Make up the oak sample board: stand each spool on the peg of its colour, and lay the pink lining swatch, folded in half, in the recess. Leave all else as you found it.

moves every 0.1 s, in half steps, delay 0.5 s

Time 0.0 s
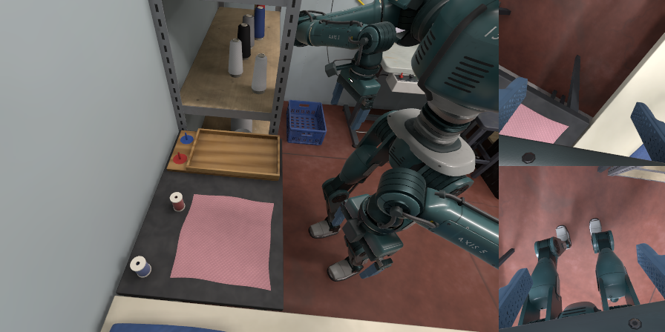C550 R572612399500600500473500596110e545580465 L560632307501600500527500404110e626586273

hold
B501501497
B503505491
B506511481
B509517471
B512522462
B514526454
B517529447
B519532441
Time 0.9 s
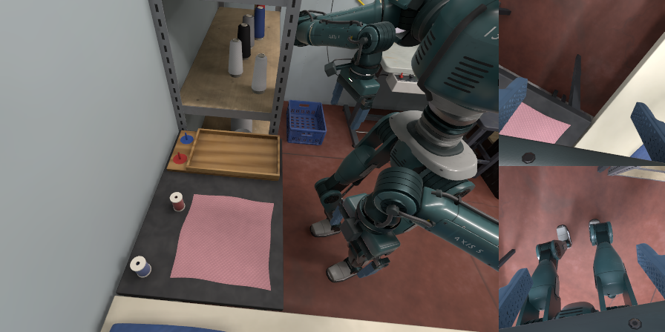C550 R572612399500600500475500597110e546580465 L558632307501600500525500403110e625586273

B520534437
B521535435
B521536434
B521536434
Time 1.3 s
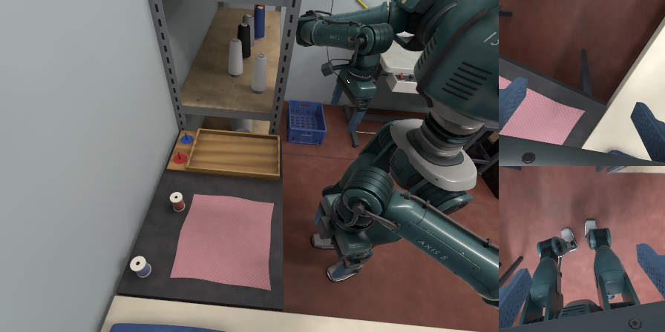C550 R569612397499600500488500599110e553580466 L543632307501600500512500401110e603586264

B521535436
B520533440
B518530445
B515527451
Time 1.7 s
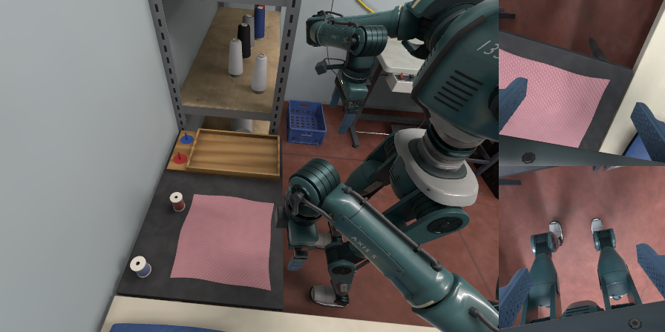C550 R565612395500600500507500600110e562580466 L522632312501600500493500400110e573586258

B513523458
B510519466
B507513475
B504508485
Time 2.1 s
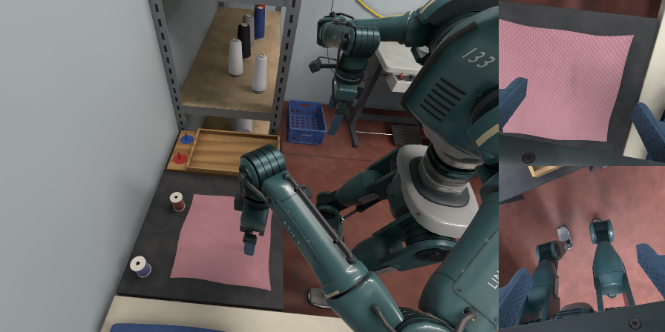C550 R561612393500600500523500597110e568580465 L505632319501600500477500403110e551586257

hold
B501501499
B501501499
B501502496
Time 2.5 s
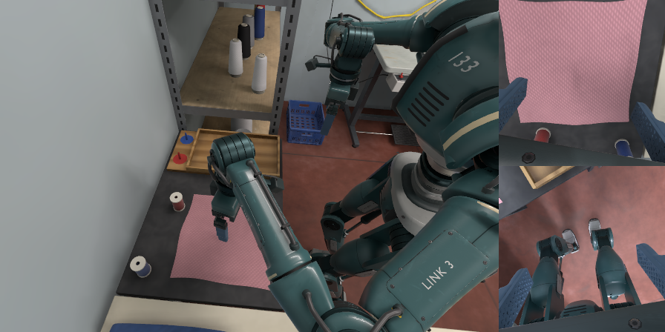C550 R558612393500600500535500594110e575580463 L494632326501600500465500406110e528586260

B501503494
B502504493
B503505492
B503506490
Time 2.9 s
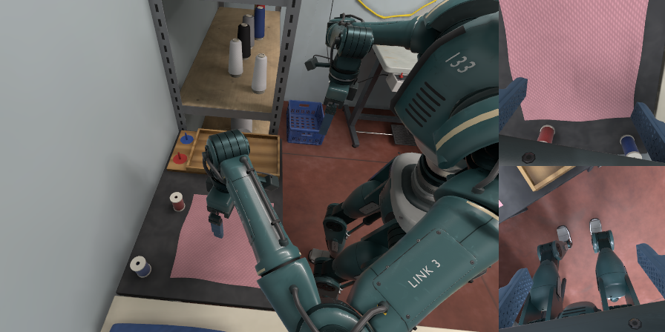C550 R558612393500600500536500593110e575580463 L493632327501600500464500407110e526586260

B503507489
B503507488
B504507487
B505508486
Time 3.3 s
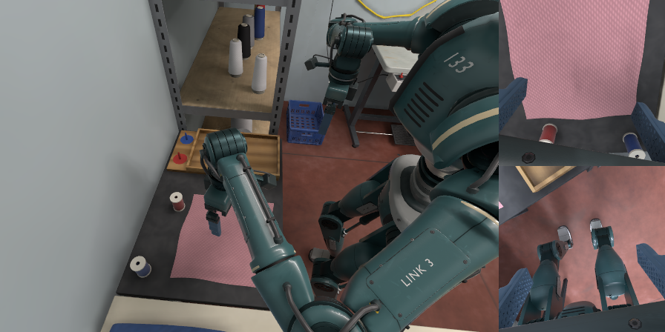C550 R557612393500600500538500593110e576580462 L491632328501600500463500407110e524586261

B505508485
B505509484
B504509483
B505510483
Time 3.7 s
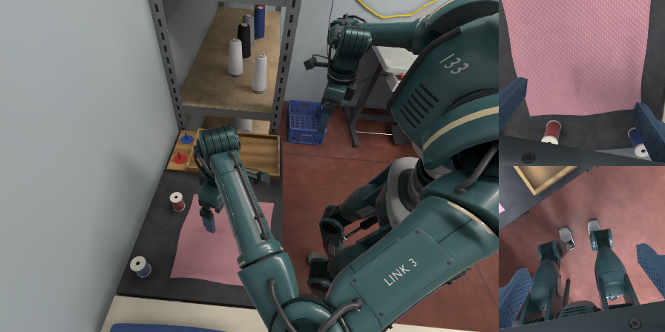C550 R557612393500600500541500591110e577580461 L488632330501600500460500409110e519586262

B505509483
B505510483
B505510483
B505510482
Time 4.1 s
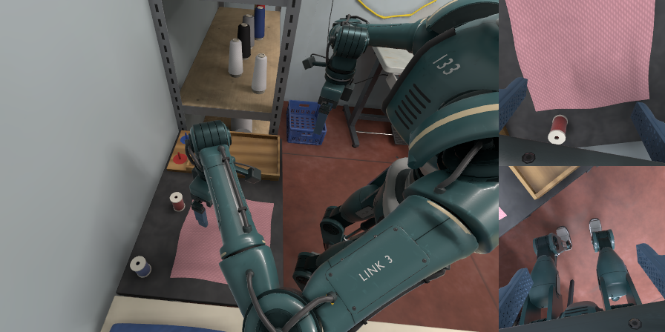C550 R555612393500600500545500589110e579580461 L484632333501600500455500410110e512586264

B505509482
B505509483
B505509484
B505509484
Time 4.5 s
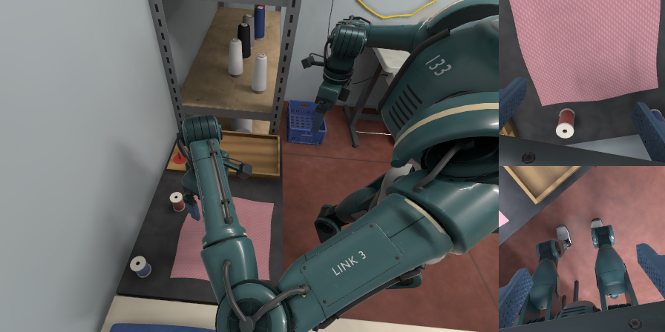C550 R554612393500600500550500587110e582580459 L480632337501600500450500413110e502586267

B505509484
B505509485
B504508487
B504507488
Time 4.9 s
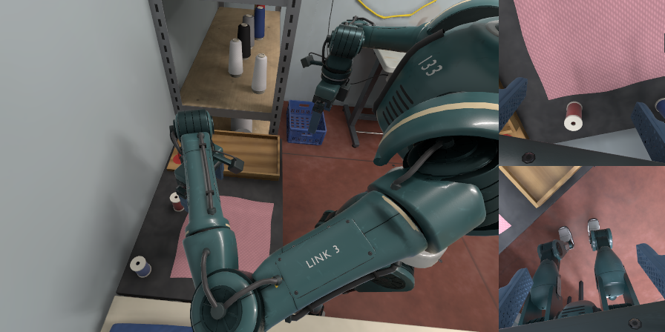C550 R553612393500600500554500584110e584580458 L476632341501600500446500416110e495586270

B503506489
B503506490
B502505491
B502504492
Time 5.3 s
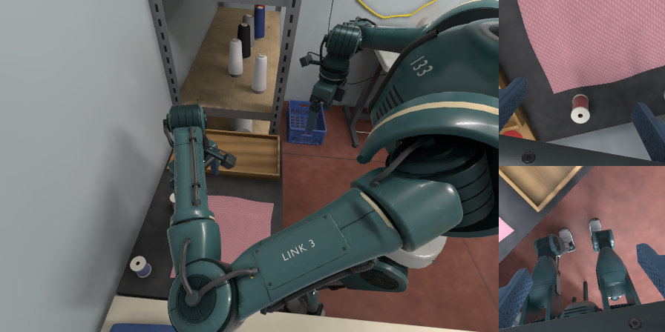C550 R551612393500600500558500582110e586580456 L472632345501600500442500418110e488586272

B502503494
B502503495
hold
B500501498
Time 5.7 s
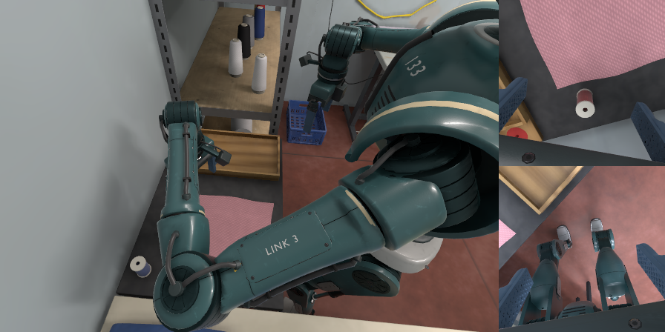C550 R551612394500600500560500580110e587580456 L470632347501600500440500420110e484586274

hold
hold
hold
hold
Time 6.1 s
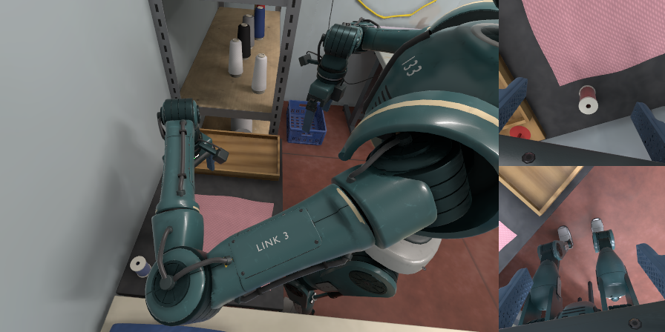C550 R550612394500600500561500579110e587580455 L469632349501600500439500421110e482586276

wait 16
R496500498498498502500
R488502495497496506500
R477502492495494510500
R469502488493492517500
R461500487490490523500e508498501
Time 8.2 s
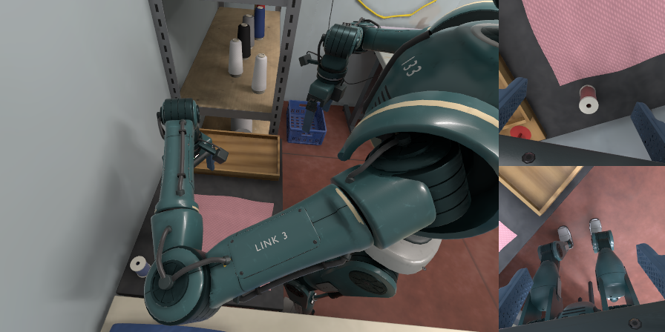C550 R551612394500600500561500579110e587580455 L469632349501600500439500421110e482586276

R453498486490486527500e511496507
R443492485490482531500e508498505
R433488485491480537500e512504505
R427480486492476545500e516504505
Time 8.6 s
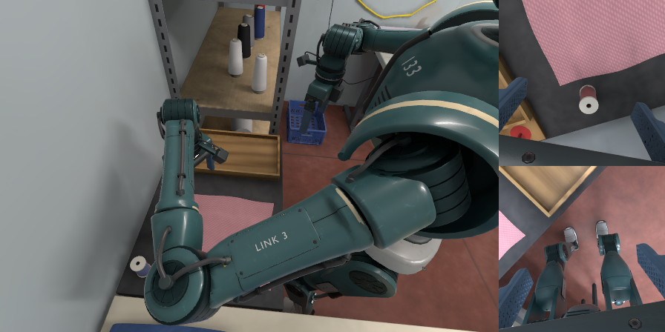C550 R546612392492600497558507581110e588580455 L469632349501600500439500421110e482586276

R423472486496472550500e517502507
R419462489501470556500
R417452491505468562500
R421440490512464567500
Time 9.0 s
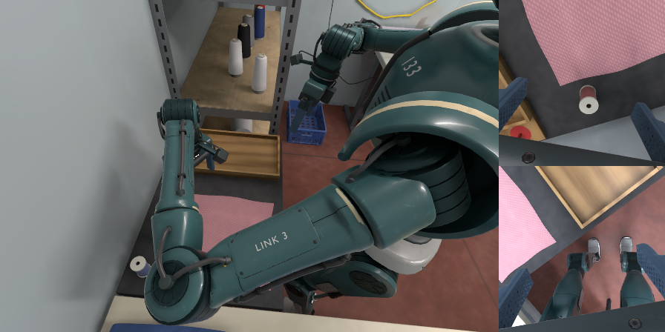C550 R534611389472595488544524587110e590580456 L469632349501600500439500421110e482586276

R425428492518462571500
R435420491526460576500
R447412490533460582500
R463406487541460585500
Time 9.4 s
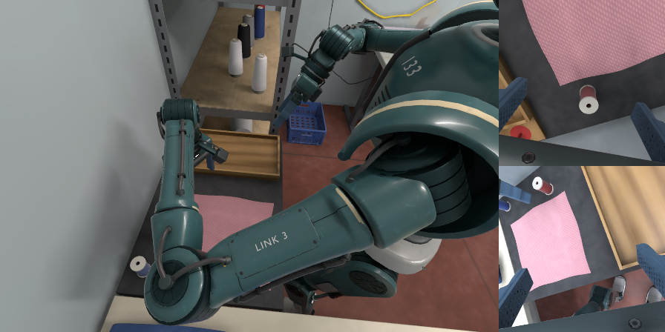C550 R520605387445581480517535592110e592581457 L469632349501600500439500421110e482586276

R479402484547462586500
R496404476554464590500
R515408469560464593500
R537414459564464595500
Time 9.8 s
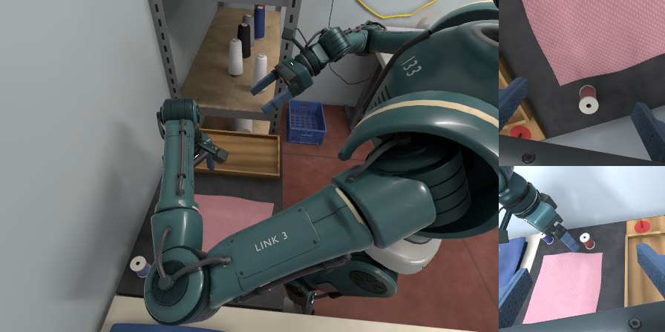C550 R504587385416543468470512595110e597582458 L469632349501600500439500421110e482586276

R554424449568464597500
R568438442570464597500
R581454437570462597500
R591472434572458596500
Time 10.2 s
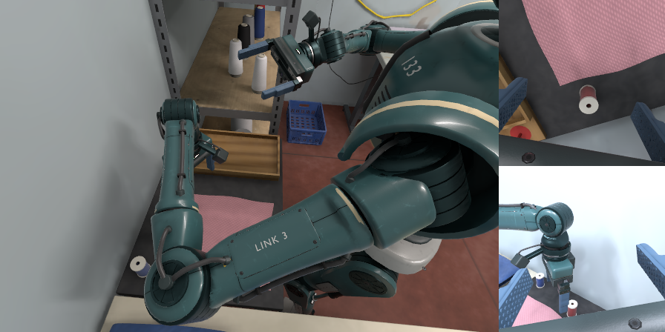C550 R501570381411507455456460581110e600582459 L469632349501600500439500421110e482586276

R597490436574456596500
R598508442574452592500
R594528452575450588500
R584548469577448582500
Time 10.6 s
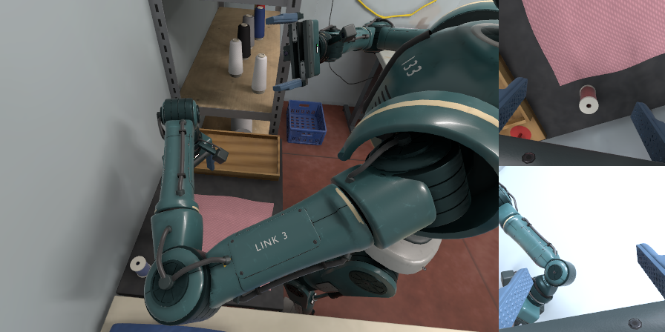C550 R516554368436480425496405530110e603579461 L469632349501600500439500421110e482586276

R569564490578450576500e472444498
R553576514578452566500e478446500
R541586533579454554500e480448496
R530590548578458542500e480448496
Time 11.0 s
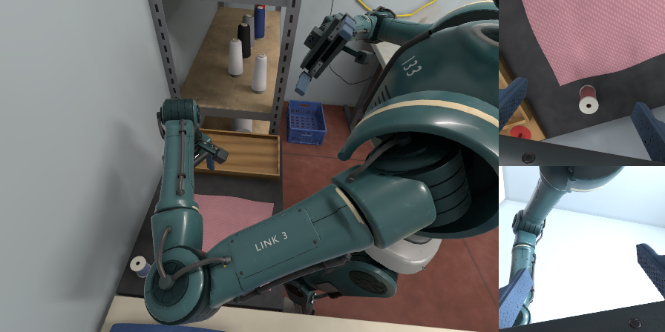C550 R533554357471494404550414491110e602573462 L469632349501600500439500421110e482586276

R521588558573462532500e479456494
R516584569570466524500e481460491
R508572578568472517500e483464493
R505562580563478513500e483468489
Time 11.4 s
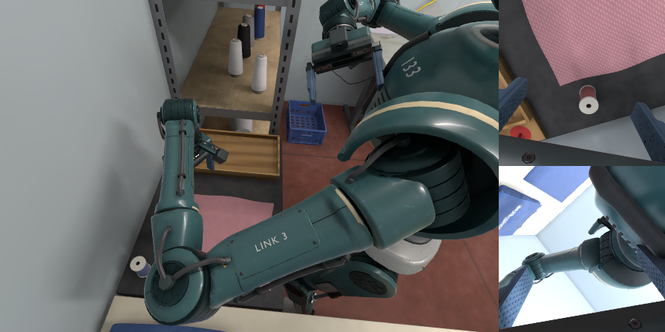C550 R548570358499548412593467481110e596559462 L469632349501600499439500421110e482587276

R500546576557482511500e485472491
R498534570549484508500
R497524562543488507500
R496516554537490505500
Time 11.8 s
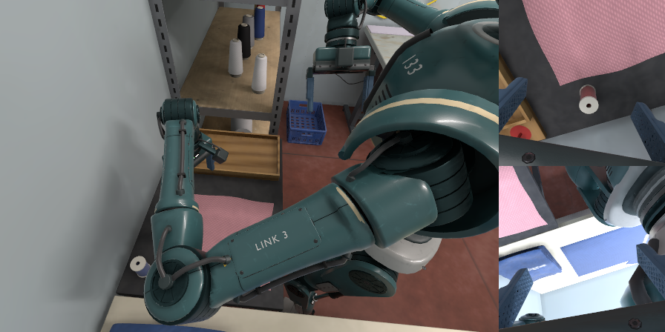C550 R551588372504585448600492495110e592551461 L469632349501600499439500421110e482587276

R495510543528492504500e492488495
R497506532522494502500e494496498
R498502520514498503500
R499500510
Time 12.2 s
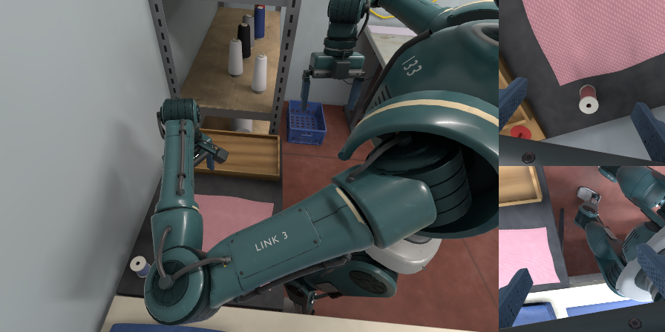C550 R551596387502598482600499505110e590546460 L469632349501600500439500421110e482586276

R500500502502500500500
hold
hold
hold
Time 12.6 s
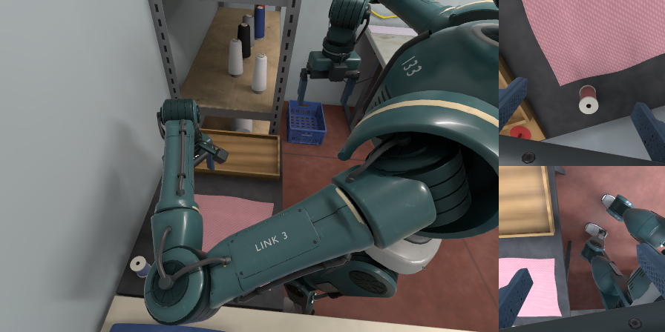C550 R550597394500600498600500510110e589544459 L469632349501600500439500421110e482586276

L495496490498514504497
L488492481497532508493
L481490469493548515500
L479488464491558517495
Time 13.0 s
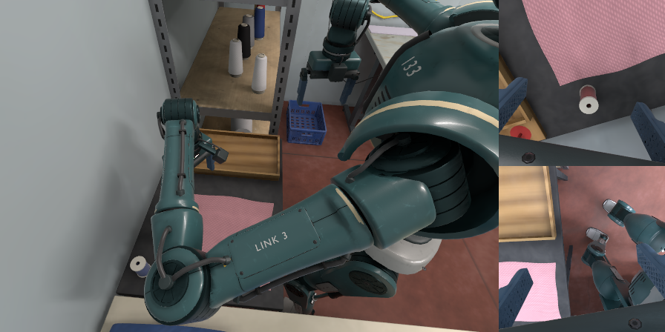C550 R550597394500600500600500509110e589544459 L469632349501600500439500421110e482586276

L477486460491564519500
L477486460491566519495
L477486460491566519500
L477486462490566519495
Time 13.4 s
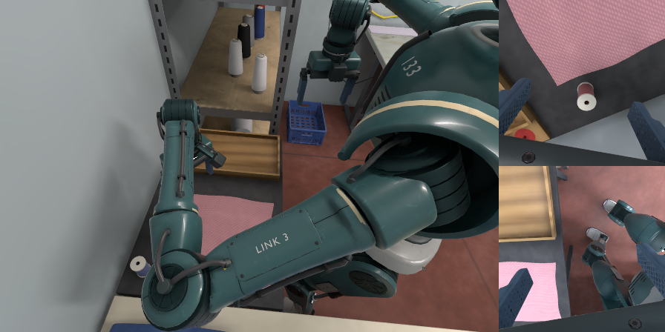C550 R550597394500600500600500509110e589544459 L467631346497600498428496431103e482585274

L477488462490568521500
L477488462491568519495
L477488462491568519500
L477488464490566519495
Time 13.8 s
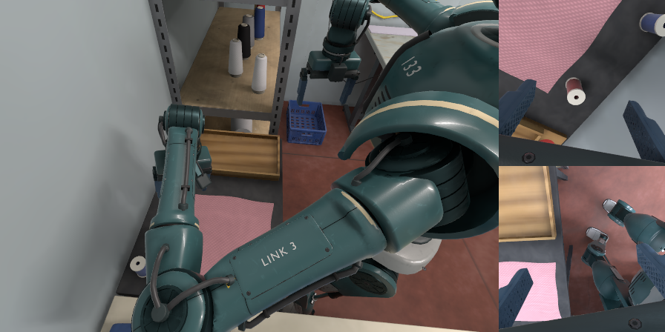C550 R550597394500600500600500509110e589544459 L462628337480598498405480477093e484578264

L479490462482562522500
L477490460472560524495
L477490460468558525500
L477490460466556525495
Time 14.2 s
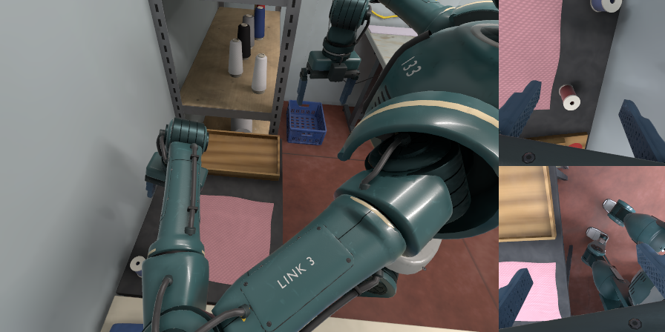C550 R550597394500600500600500509110e589544459 L457625329467594505409467526083e489570252

L477492460468556527500
L477492460468556527495
L477492460468556525500
L477492462466556525496
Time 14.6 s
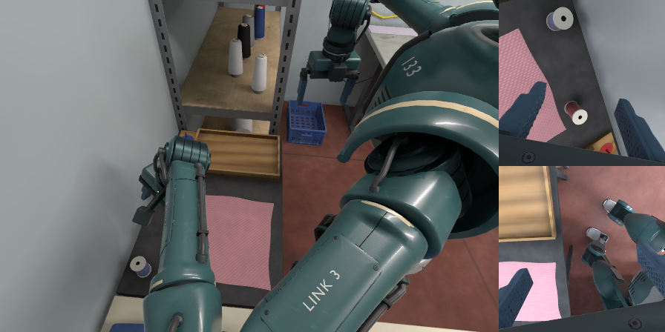C550 R550597394500600500600500509110e589544459 L453623322456590507433462563073e493565246

L477492464468556525500
L481494465470554525497
L484496471474544520500
L488496479481534516500
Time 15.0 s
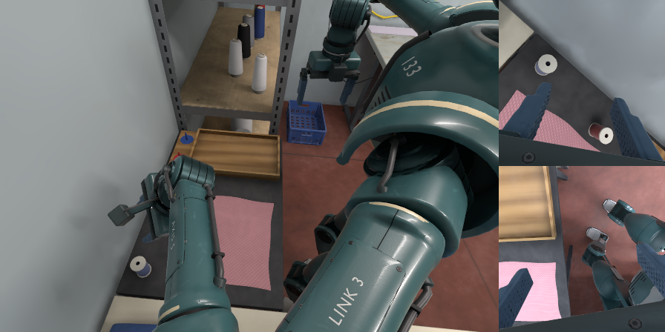C550 R550597394500600500600500509110e589544459 L447621312442581508477474594063e500556238

L493498489491518509500
hold
hold
L500502500500500500500
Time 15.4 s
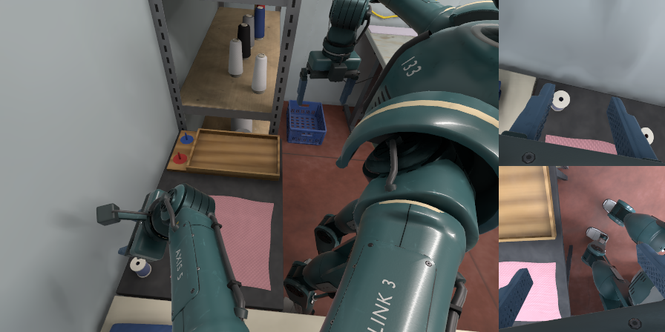C550 R550597394500600500600500509110e589544459 L443620305433573515517495598056e506547234

R500508500e500508500 L500508500e502514498
R500520500e500520500 L500520500e502526498
R500534500e500534500 L500534500e500538500
R500546500e500544500 L500546500e498544500
R500554500e500550500 L498552500e496548502
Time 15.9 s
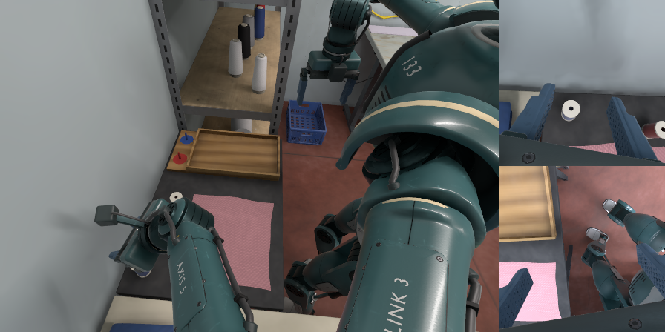C550 R550597394500600500600500509110e589544459 L442619303432571518525500597056e508545234

R500552500e500548500 L500552500e496548502
R500546500e500544500 L500546500e500544500
R500544500e500544500 L500544500e500544500
R500542500e500544500 L500542500e500544500
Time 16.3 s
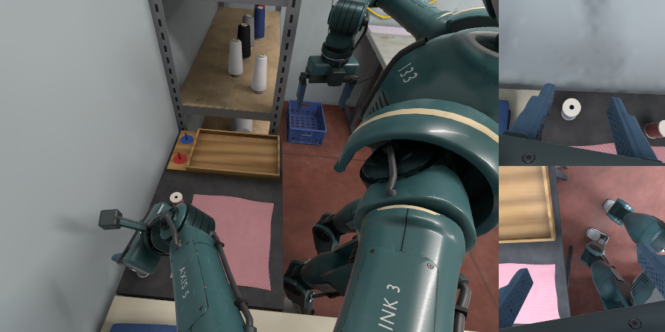C550 R550601394500600500600500509110e589548459 L442624303432571518525500597056e508550233

R500540500e500542500 L500542500e500542500
R500542500e500542500 L500542500e500542500
R500544500e500544500 L500542500e500544500
R500544500e500544500 L500542500e500544500
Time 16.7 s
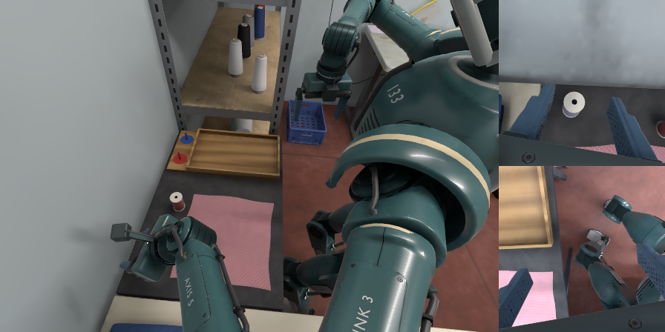C550 R550612394500600500600500509110e589558459 L442634304432571518525500597056e507560234

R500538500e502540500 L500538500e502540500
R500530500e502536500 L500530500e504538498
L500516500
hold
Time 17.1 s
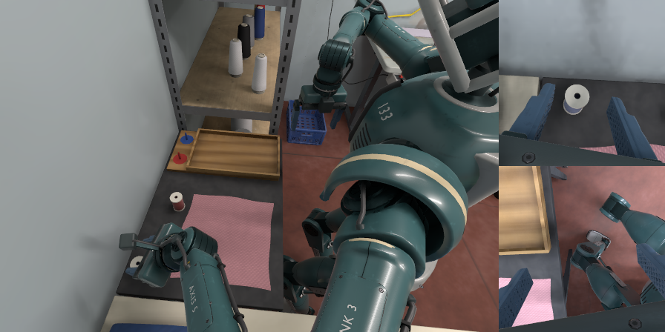C550 R550622394500600500600500509110e589569459 L442645303432571518525500597056e507571234

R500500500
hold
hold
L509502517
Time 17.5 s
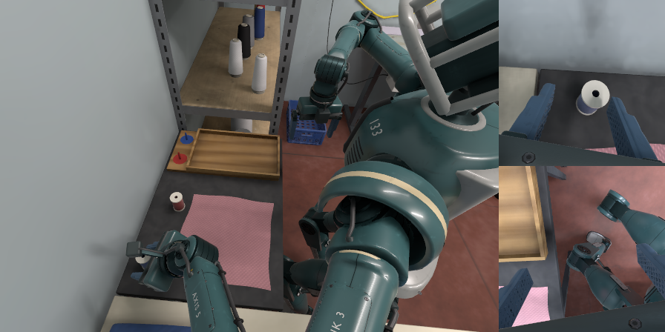C550 R550629394500600500600500509110e589576459 L442652304432571518525500597056e508578233

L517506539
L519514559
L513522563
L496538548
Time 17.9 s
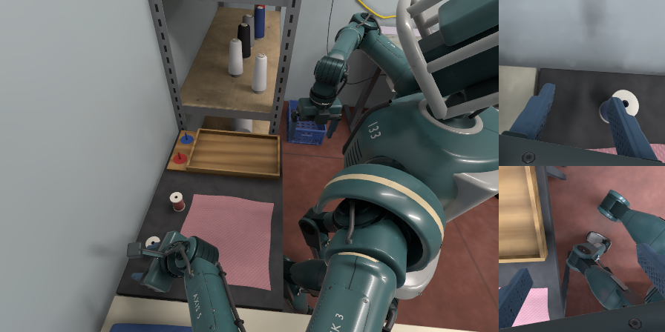C550 R550630394500600500600500509110e589576459 L442652304432571518525500597056e508578233

L478548528
L473548514
L475540508
L476534506
